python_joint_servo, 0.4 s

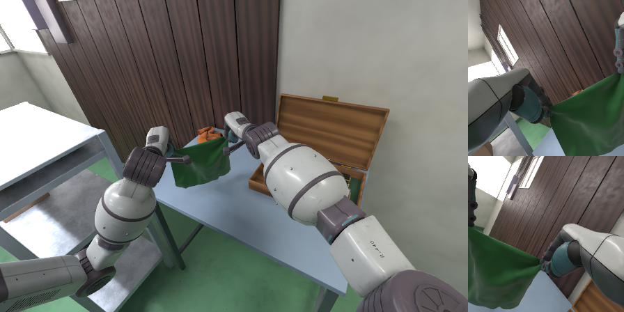R joints 99 33 -77 92 67 -23 17, 858 102 1107, 31 50 -81, 55 59 58, 0, tips 20 51 153, 29 61 154, 4 59 154. L joints 50 12 -22 129 -42 -103 42, 693 250 1110, 47 36 -81, -54 -60 -59, 0, tips 20 -46 154, 31 -61 154, 4 -58 153. Torso joints 475. Base. Camera 289 -304 1554, 65 45 -61, 52 -85 -8
right.servo_j([1.728, 0.572, -1.339, 1.599, 1.176, -0.398, 0.289])
right.gripper.move(0.000)
right.move_thumb(0.020, 0.051, 0.153)
right.move_index(0.029, 0.061, 0.154)
right.move_middle(0.004, 0.059, 0.154)
left.servo_j([0.877, 0.216, -0.376, 2.251, -0.739, -1.798, 0.730])
left.gripper.move(0.000)
left.move_thumb(0.020, -0.046, 0.154)
left.move_index(0.031, -0.061, 0.154)
left.move_middle(0.004, -0.058, 0.153)
torso.move(0.475)
base.move(0.000, 0.000, 0.000)

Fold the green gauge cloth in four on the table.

right.servo_j([1.680, 0.614, -1.321, 1.650, 1.116, -0.369, 0.310])
right.move_thumb(0.026, 0.084, 0.137)
right.move_index(0.029, 0.039, 0.144)
right.move_middle(0.007, 0.050, 0.148)
left.servo_j([0.837, 0.212, -0.420, 2.268, -0.794, -1.789, 0.754])
left.move_thumb(0.026, -0.083, 0.137)
left.move_index(0.028, -0.037, 0.143)
left.move_middle(0.007, -0.049, 0.148)
